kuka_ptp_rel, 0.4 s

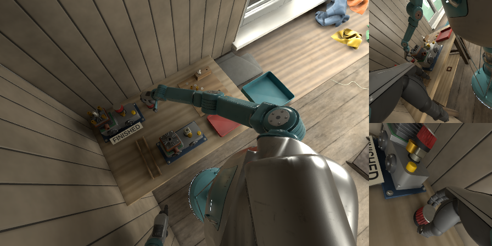R joints 52 21 -42 33 36 -33 13, 647 -339 36, 5 -1 -100, 99 -9 5, 57, tips 15 11 125, 23 83 126, 7 83 126. L joints -5 22 1 139 56 -99 -39, 280 183 173, 0 0 -100, -34 94 0, 64, tips 15 7 124, 15 -100 125, 7 -44 75. Torso joints 405. Base. Camera 234 21 993, 16 -31 -94, -92 -38 -3

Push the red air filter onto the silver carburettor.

R: GRIP(45.7)
R: SET_thumb({thumb_x 0.1, thumb_y 3.2, thumb_z 0.0})
R: SET_index({index_x 0.0, index_y -4.3, index_z 0.0})
R: SET_middle({middle_x 0.0, middle_y -5.9, middle_z 0.1})
L: GRIP(64.6)
